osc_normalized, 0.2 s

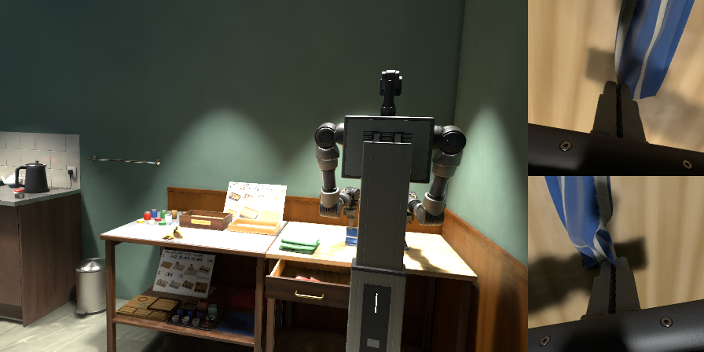R 531 -144 893, 15 4 -99, 98 15 15, 3. L 515 146 894, 15 -1 -99, -99 -3 -15, 2. Base. Camera -1644 58 1423, 95 28 -12, 28 -96 3

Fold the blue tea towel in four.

[-0.064, -0.007, 0.095, 0.024, -0.053, -0.044, 0.93, -0.044, 0.006, 0.097, 0.003, -0.047, 0.000, 0.95, 0.000, 0.000, 0.000]
